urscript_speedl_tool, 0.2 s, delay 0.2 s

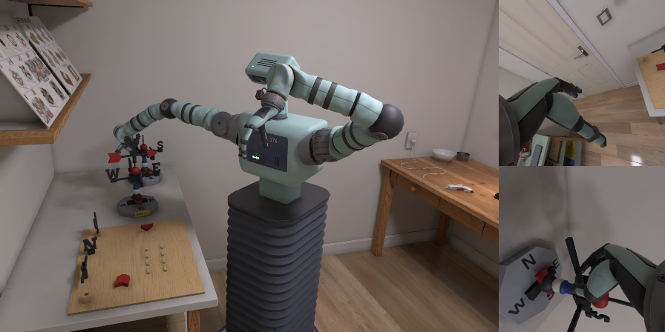R -568 655 1897, 45 82 36, -64 1 77, 0, tips 14 29 91, 16 46 92, 6 37 55. L 25 306 967, 0 100 0, 63 0 78, 81, tips 13 10 103, 18 -89 104, 3 -90 105. Base. Camera 807, 1 34 94, 100 -4 0

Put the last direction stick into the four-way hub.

speedl(in_tool([-0.010, 0.005, 0.004, -0.17, 0.07, -0.02]), a=5) # right
rq_move(254) # right
set_thumb([0.000, 0.000, 0.000]) # right
set_index([0.000, 0.000, 0.000]) # right
set_middle([0.000, 0.000, 0.000]) # right
speedl(in_tool([0.000, 0.000, 0.000, 0.00, 0.00, 0.00]), a=5) # left
rq_move(0) # left
set_thumb([0.000, 0.000, 0.000]) # left
set_index([0.000, 0.000, 0.000]) # left
set_middle([0.000, 0.000, 0.000]) # left
set_base([0.000, 0.000, 0.00])
